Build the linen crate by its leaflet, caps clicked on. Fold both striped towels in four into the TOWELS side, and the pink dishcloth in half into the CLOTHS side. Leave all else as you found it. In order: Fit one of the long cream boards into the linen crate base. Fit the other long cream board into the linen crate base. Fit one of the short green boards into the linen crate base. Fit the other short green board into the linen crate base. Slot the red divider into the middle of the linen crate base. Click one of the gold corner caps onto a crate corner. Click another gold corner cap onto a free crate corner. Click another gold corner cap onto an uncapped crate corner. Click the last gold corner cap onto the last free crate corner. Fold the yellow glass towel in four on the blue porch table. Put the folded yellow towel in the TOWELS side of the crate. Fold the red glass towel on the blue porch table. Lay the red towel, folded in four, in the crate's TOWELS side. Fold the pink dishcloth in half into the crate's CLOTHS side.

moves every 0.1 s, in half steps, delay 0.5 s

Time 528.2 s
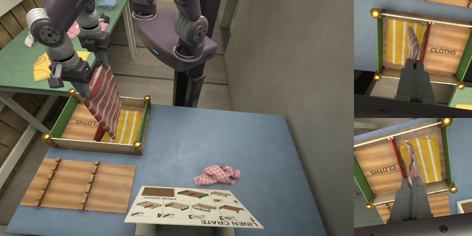C556 R428617389500600500600500491005e445517441 L424615345500600500400500509003e474525380

R491502505e493504495
Re497502497 L501500504
hold
L501498502
R501498502500498500500
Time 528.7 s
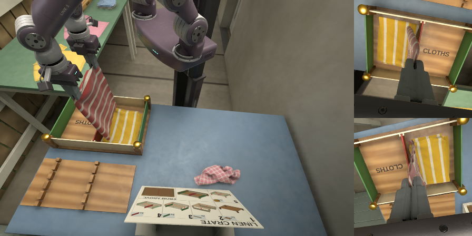C556 R418621390500600500600500494005e439520439 L415619346500600500400500506003e466529378

hold
hold
hold
hold
R501498502
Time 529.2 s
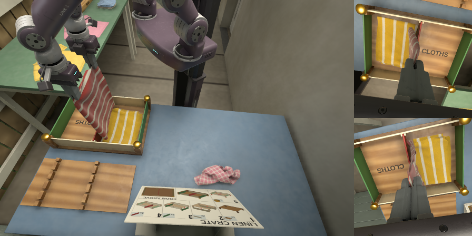C556 R417621390500600500600500494005e439520439 L415620346500600499400500506003e466529378

hold
hold
hold
hold
hold
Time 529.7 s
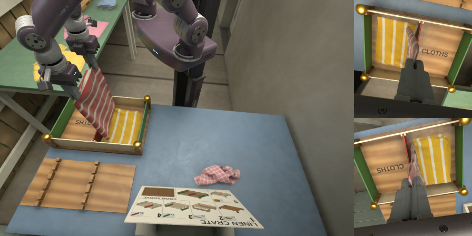C556 R418621390500600500600500494005e439520439 L415619346500600499400500506003e466529378

hold
hold
hold
hold
hold
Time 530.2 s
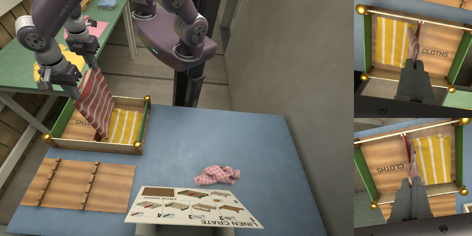C556 R417621390500600500600500494005e439520439 L415620346500600499400500506003e466529378

hold
hold
hold
R504510502 L504510502
R510520502 L510520502
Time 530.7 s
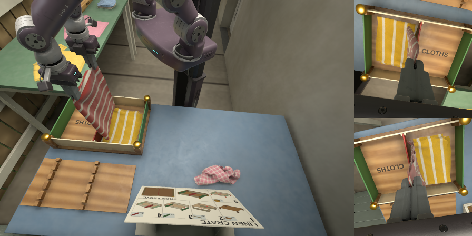C556 R417621390500600500600500494005e439520439 L415620346500600499400500506003e466529378

R518528500 L520528501
R527532500 L528532499
R534534502 L534532499
R535532501 L535530501
R535530501 L535530501
R535532501 L533530501
